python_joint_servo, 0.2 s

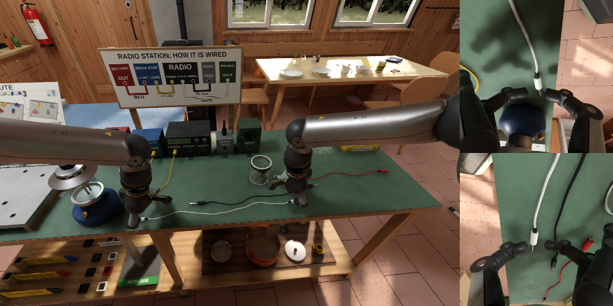R joints 107 34 -127 97 -67 1 137, 566 -279 31, 9 -17 -98, 97 24 5, 24, tips 0 -22 129, 23 102 129, 0 20 131, -23 102 129. L joints 109 29 -130 103 -68 -1 151, 540 256 32, 10 24 -96, -98 17 -6, 24, tips 0 22 129, 23 -102 130, 0 -20 130, -23 -100 131. Torso joints 698. Base. Camera 141 -8 615, 77 -7 -64, -9 -100 0
right.servo_j([1.872, 0.602, -2.219, 1.697, -1.176, 0.017, 2.386])
right.gripper.move(0.024)
right.move_thumb(0.000, -0.022, 0.129)
right.move_index(0.023, 0.102, 0.129)
right.move_middle(0.000, 0.020, 0.131)
right.move_ring(-0.023, 0.102, 0.129)
left.servo_j([1.910, 0.509, -2.268, 1.801, -1.195, -0.009, 2.633])
left.gripper.move(0.024)
left.move_thumb(0.000, 0.022, 0.129)
left.move_index(0.023, -0.102, 0.130)
left.move_middle(0.000, -0.020, 0.130)
left.move_ring(-0.023, -0.100, 0.131)
torso.move(0.698)
base.move(0.000, 0.000, 0.000)

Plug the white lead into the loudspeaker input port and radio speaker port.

right.servo_j([1.850, 0.599, -2.224, 1.684, -1.160, 0.003, 2.381])
right.gripper.move(0.025)
right.move_middle(0.000, 0.019, 0.130)
right.move_ring(-0.023, 0.102, 0.130)
left.servo_j([1.865, 0.514, -2.241, 1.775, -1.209, -0.033, 2.624])
left.move_thumb(0.000, 0.021, 0.129)
left.move_index(0.023, -0.102, 0.129)
left.move_middle(0.000, -0.021, 0.130)
left.move_ring(-0.023, -0.103, 0.129)
